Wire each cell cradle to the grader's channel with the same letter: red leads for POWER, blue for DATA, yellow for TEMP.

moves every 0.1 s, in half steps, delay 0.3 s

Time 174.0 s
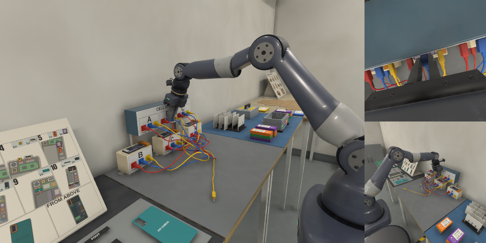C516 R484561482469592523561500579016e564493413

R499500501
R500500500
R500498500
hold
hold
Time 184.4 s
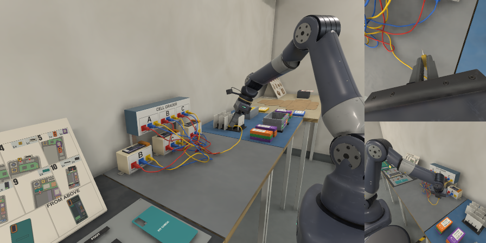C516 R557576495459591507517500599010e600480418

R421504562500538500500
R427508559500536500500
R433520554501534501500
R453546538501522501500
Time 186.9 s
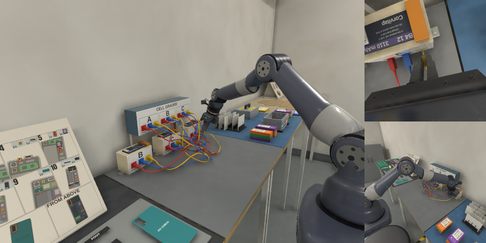C516 R526594524467590527561499579010e579505438

R478498517
hold
R479498519
hold
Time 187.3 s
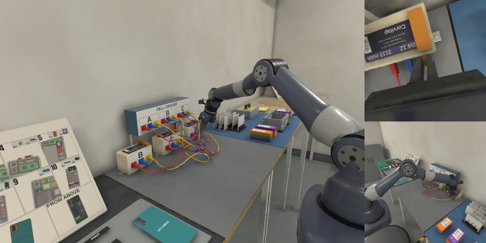C516 R524594526468591525561500579010e578509440

R481498518
R490498509
R500498503
R501498501
hold
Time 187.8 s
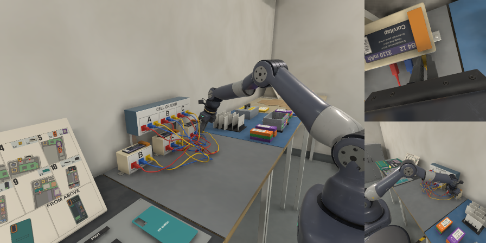C516 R524593526468592524561500579010e577510441

hold
R499498501501500501510
R499498501501500501506
hold
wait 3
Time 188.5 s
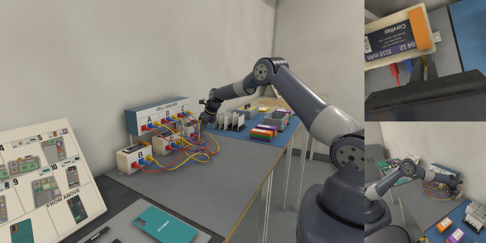C516 R524594526467591526561500579010e578508440

hold
R501498499
R503494497
R507482493
R515470489
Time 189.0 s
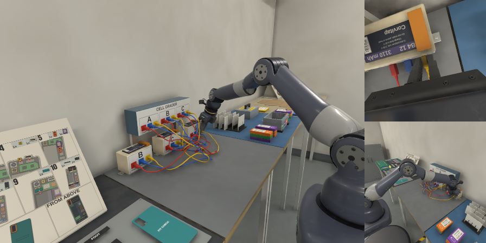C516 R524594526467590526561500579016e578508440

R520452484
R522446483
R516462488
hold
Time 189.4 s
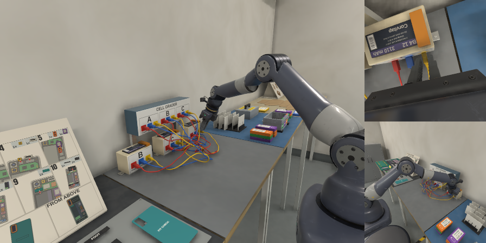C516 R526589524466590527561499579016e579505438

R501498499
hold
R503494497500500500540
R513482491500498500540
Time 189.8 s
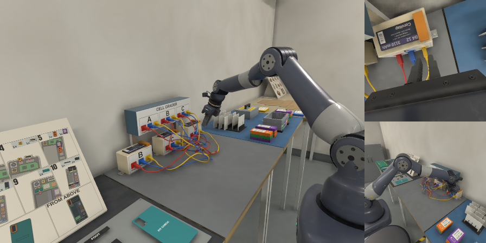C516 R528583522466590527561499579016e582500435

R526464481500496500540
R540444469500494500540
R548430461500492500540
R551424455500490500540
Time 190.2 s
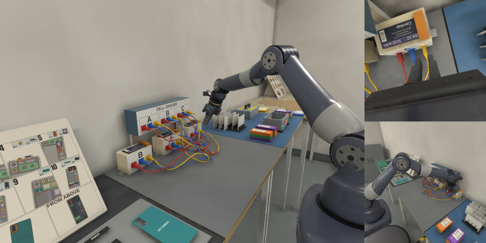C516 R530580521466590526560499580016e583498434

R547428454500490500540
R538430449499490499540
R531430445499492499540
R521430437500492500540
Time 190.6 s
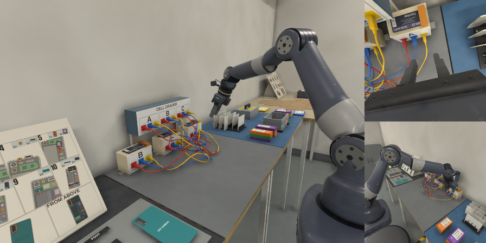C516 R540566513465590524555499583043e590487425

R514432433500490500540
R507432425499490499535
R503436427499492499500
R501446439500492500500
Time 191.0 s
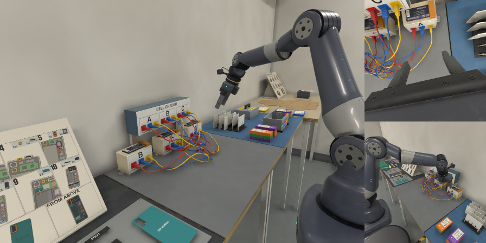C516 R546551500463590522550499587079e597478413

R502464460
R501484480499498499500
hold
hold
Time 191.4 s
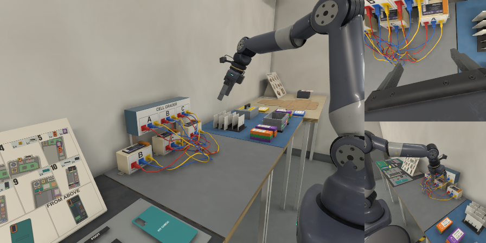C516 R546538486462590520544499590110e601471399

hold
hold
hold
hold
R501500501
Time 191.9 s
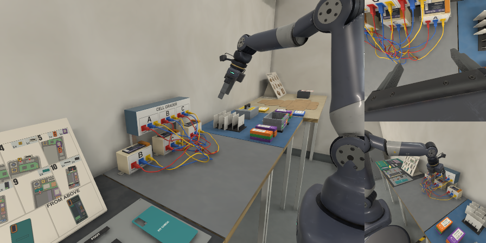C516 R546537485463591519544499590110e602470397

hold
hold
R501500499
hold
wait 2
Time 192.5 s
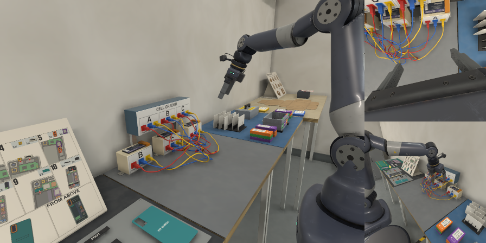C516 R546537485463591519544499590110e602471397

hold
hold
hold
hold
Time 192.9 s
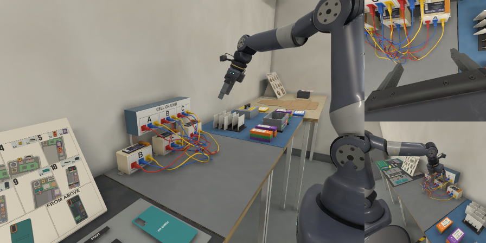C516 R546537485463591519544499590110e602470397

hold
hold
hold
hold
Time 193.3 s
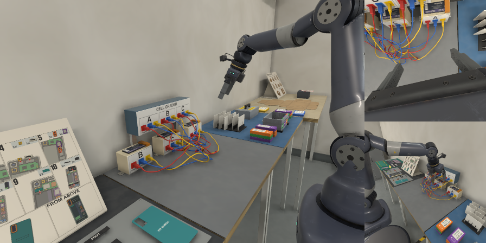C516 R546537485463591519544499590110e602470397

done
